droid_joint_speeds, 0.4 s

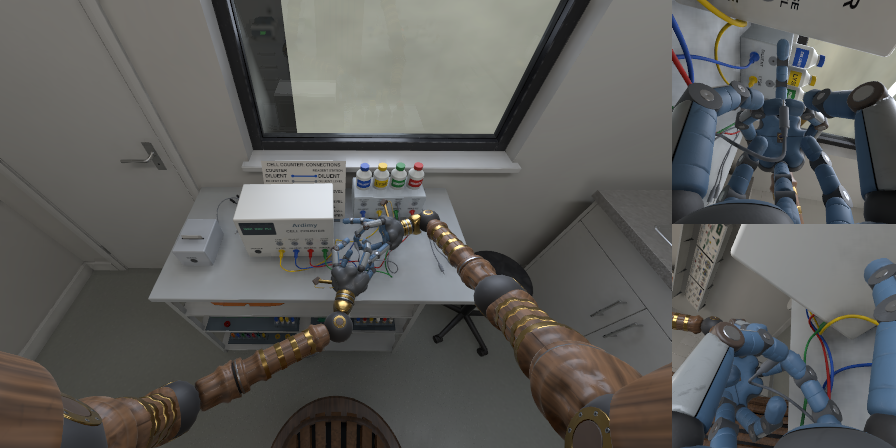R joints 32 43 -65 43 123 -92 79, 682 -65 962, -24 96 -12, -12 -15 -98, 0, tips 0 -7 163, 116 0 177, 0 8 163, -123 0 175. L joints 64 21 -126 97 -75 -49 -28, 649 -73 966, 97 -23 -4, 22 82 53, 68, tips 0 44 179, 44 0 179, 0 -44 179, -44 0 179. Torso joints 506. Base. Head 0 50. Camera 114 -1 1746, 64 0 -77, 0 -100 0

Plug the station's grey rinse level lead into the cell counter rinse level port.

[0.00, 0.00, 0.00, 0.00, 0.00, 0.00, 0.00, 1.00, 0.000, 0.000, 0.000, 0.000, 0.000, 0.000, 0.000, 0.000, 0.000, 0.000, 0.000, 0.000, 0.00, 0.01, -0.01, 0.00, 0.00, 0.00, 0.00, 0.70, 0.000, -0.012, 0.000, -0.008, 0.000, 0.000, 0.000, 0.013, 0.000, 0.013, 0.000, 0.000, 0.000, 0.000, 0.000, 0.000, 0.00, 0.00]
